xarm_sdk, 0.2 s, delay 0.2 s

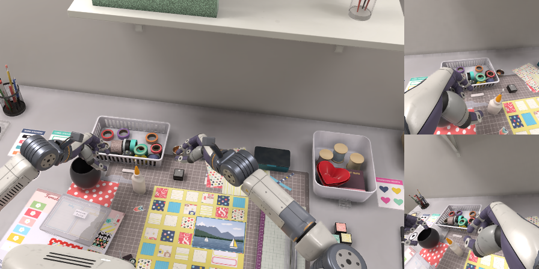R 642 -140 222, 12 80 -59, 99 -14 2, 0, tips 15 35 123, 16 56 123, 6 43 73, -10 40 65, -21 39 58. L 671 78 171, -1 -59 -81, -100 1 0, 29, tips 15 -16 124, 15 -77 126, 6 -44 74, -10 -40 66, -21 -39 60. Base. Camera -163 -168 1170, 68 -3 -73, -2 -100 2
right.set_servo_cartesian([642.4, -140.4, 221.7, 178.1, -54.1, 83.7])
right.set_gripper_position(1)
right.move_thumb(15.5, 34.8, 122.5)
right.move_index(16.3, 56.5, 123.5)
right.move_middle(6.1, 43.4, 72.6)
right.move_ring(-10.0, 40.4, 64.9)
right.move_little(-21.4, 39.2, 58.4)
left.set_servo_cartesian([670.9, 77.9, 170.8, 179.7, -36.2, -90.2])
left.set_gripper_position(260)
left.move_thumb(14.7, -16.2, 124.4)
left.move_index(14.9, -77.4, 125.6)
left.move_middle(6.0, -43.7, 74.3)
left.move_ring(-10.1, -39.7, 66.1)
left.move_little(-21.4, -39.0, 59.8)
base.move(0.0, 0.0, 0.0)

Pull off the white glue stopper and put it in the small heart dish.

right.set_servo_cartesian([664.8, -91.8, 180.4, 179.0, -68.0, 81.2])
right.set_gripper_position(85)
right.move_thumb(14.8, 28.6, 123.7)
right.move_index(15.4, 64.7, 125.8)
right.move_middle(6.1, 43.4, 74.7)
right.move_ring(-10.1, 40.2, 66.3)
right.move_little(-21.3, 38.6, 59.1)
left.set_servo_cartesian([680.7, 43.6, 135.4, 180.0, -44.1, -90.4])
left.move_thumb(14.4, -16.3, 124.9)
left.move_index(14.8, -77.5, 125.6)
left.move_middle(6.3, -43.7, 73.6)
left.move_little(-21.3, -39.7, 59.5)
base.move(0.0, 0.2, 0.0)
